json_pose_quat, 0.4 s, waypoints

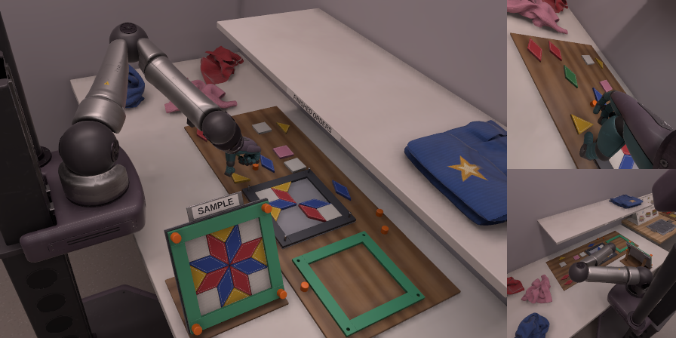R 437 42 52, 0 0 -100, 87 49 0, 23, tips 16 20 107, 16 73 107, 6 43 74, -10 41 66, -21 39 60. Base. Camera -6 -810 851, 38 67 -64, 89 -45 7
{"arm": {"position": [0.437, 0.042, 0.052], "rotation": [0.003, 0.504, 0.864, 0.000], "gripper": 0.023, "thumb": [0.016, 0.020, 0.107], "index": [0.016, 0.073, 0.107], "middle": [0.006, 0.043, 0.074], "ring": [-0.010, 0.041, 0.066], "little": [-0.021, 0.039, 0.060]}, "base": [0.000, 0.000, 0.000]}

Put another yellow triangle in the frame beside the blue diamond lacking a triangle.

{"arm": {"position": [0.437, 0.043, 0.009], "rotation": [0.000, 0.437, 0.899, -0.001], "thumb": [0.016, 0.020, 0.106], "ring": [-0.010, 0.041, 0.067]}}
